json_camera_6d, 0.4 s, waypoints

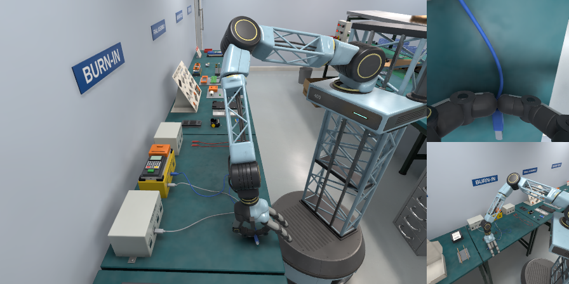R 151 332 848, 20 84 51, 98 -14 -15, 0, tips 0 -13 158, 30 111 167, 0 9 160, -30 110 167. Base. Camera 756, -2 -84 -55
{"arm": {"position": [0.151, 0.332, 0.848], "rotation": [0.056, -0.532, 0.845, 0.978, -0.140, -0.153], "gripper": 0.000, "thumb": [0.000, -0.013, 0.158], "index": [0.030, 0.111, 0.167], "middle": [0.000, 0.009, 0.160], "ring": [-0.030, 0.110, 0.167]}, "base": [0.000, 0.000, 0.000]}

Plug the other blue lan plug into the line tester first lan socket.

{"arm": {"position": [0.146, 0.337, 0.846], "rotation": [0.060, -0.531, 0.845, 0.978, -0.139, -0.157], "gripper": 0.000, "thumb": [0.000, -0.012, 0.156], "index": [0.030, 0.111, 0.167], "middle": [0.000, 0.006, 0.158], "ring": [-0.030, 0.111, 0.167]}, "base": [0.000, 0.000, 0.000]}
